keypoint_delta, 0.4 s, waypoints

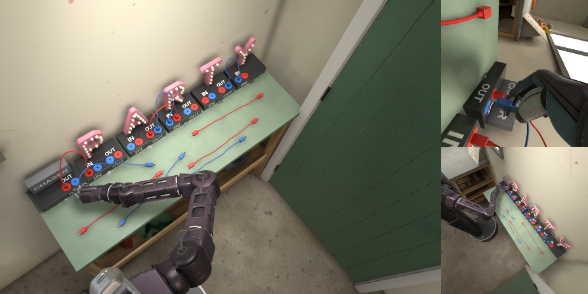R -347 1344 436, -58 49 64, -78 -13 -61, 8, tips 12 27 105, 20 48 106, 5 46 105, -9 36 47, -18 35 43. Base. Camera 2285, 10 90 42, 99 -11 0

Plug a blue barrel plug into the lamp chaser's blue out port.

R484524538457465484474467488t502514495i498492497m500494497r500500500l501499501 B500500500
